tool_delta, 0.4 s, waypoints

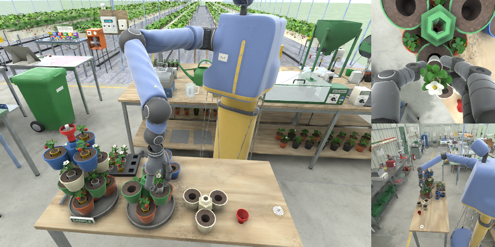R -109 671 557, 0 100 0, 56 0 83, 24, tips 0 -23 177, 15 23 178, -15 23 178. Base. Camera 895, 0 54 84, 100 -1 0

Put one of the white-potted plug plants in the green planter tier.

R500501519500499499485t500506498i500495499m500495499 B500500500
